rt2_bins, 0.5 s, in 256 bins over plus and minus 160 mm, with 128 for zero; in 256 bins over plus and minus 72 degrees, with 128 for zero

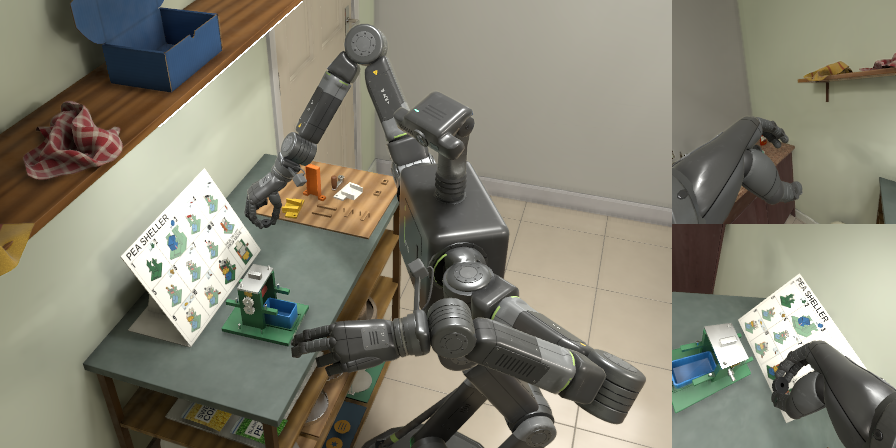R 382 -321 234, 0 0 -100, 100 8 0, 18, tips 15 29 124, 24 61 125, 6 62 125, -10 43 56, -22 42 51. L 333 420 508, 61 -45 -65, -80 -35 -50, 61, tips 15 -8 124, 24 -85 125, 6 -85 125, -10 -40 66, -21 -39 59. Base. Camera 406 1268 1382, -11 -80 -59, -99 16 -3

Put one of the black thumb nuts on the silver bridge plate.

0 171 208 115 128 128 166 247 128 128 128 128 128 128 128 128 128 128 128 128 128 128 128 128 128 128 128 128 128 91 128 128 128 128 128 128 128 128 128 128 128 128 128 128 128 128 128 128
